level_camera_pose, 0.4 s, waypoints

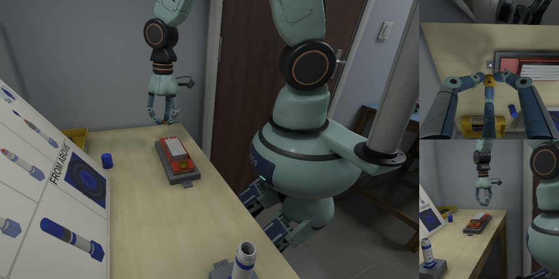R -132 251 621, 0 100 0, -9 0 -100, 19, tips 0 -17 146, 16 9 146, -15 9 146. Base. Camera 337, 3 45 89, 100 -7 0
R467563405500600500491500400019t500500500i500500500m500500500 B500500500

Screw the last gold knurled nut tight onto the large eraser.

R470563400500600499564499423004t500507497i490494495m509495495
